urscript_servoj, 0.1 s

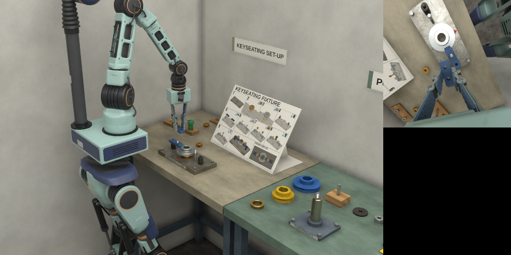R joints -34 12 -36 139 15 31 -90, 339 4 126, 1 1 -100, -97 25 -1, 26. Torso joints 426. Base. Camera -878 -1655 988, 56 73 -39, 79 -62 -1
servoj([-0.5903, 0.2142, -0.6221, 2.4272, 0.2612, 0.5419, -1.5656])
rq_move(208)
set_torso([0.426])
set_base([0.000, 0.000, 0.0000])

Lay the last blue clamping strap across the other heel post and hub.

servoj([-0.4641, 0.1944, -0.6924, 2.4398, 0.2429, 0.5551, -1.8508])
rq_move(227)
set_base([0.000, 0.000, 0.0001])
